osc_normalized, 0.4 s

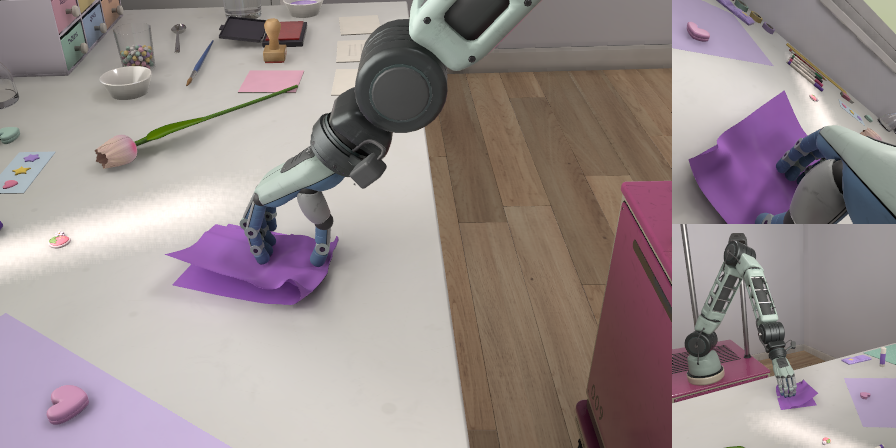R 821 112 752, 3 5 -100, 99 -16 2, 41, tips 12 12 104, 17 66 105, 4 66 105, -11 66 102, -23 68 92. Camera 732 734 1182, 6 -84 -54, -100 -4 -4

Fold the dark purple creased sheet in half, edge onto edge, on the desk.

[0.004, -0.002, 0.075, 0.000, -0.005, -0.010, 0.01, 0.000, 0.000, 0.000, 0.000, 0.000, 0.000, 0.000, 0.000, 0.000, 0.000, 0.000, 0.000, 0.000, 0.000, 0.000]
